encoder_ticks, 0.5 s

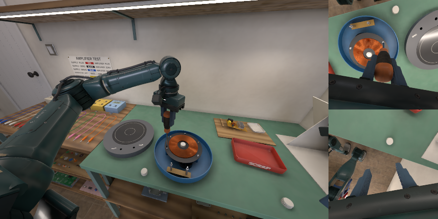R joints 102 73 -89 121 -81 99 10, 367 -310 175, 0 -1 -100, 64 -77 0, 56. L joints 98 36 -80 98 99 -104 -135, 456 146 217, 0 1 -100, 32 95 1, 29. Torso joints 335. Base. Camera 114 32 487, 80 30 -51, 35 -94 0
3207,2874,1038,3424,1131,3179,2156,56,3164,2458,1139,3164,3169,863,510,29,335,0,0,2048

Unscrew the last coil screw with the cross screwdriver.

3207,2873,1038,3422,1131,3179,2156,56,3172,2467,1114,3169,3174,886,848,0,335,0,0,2048
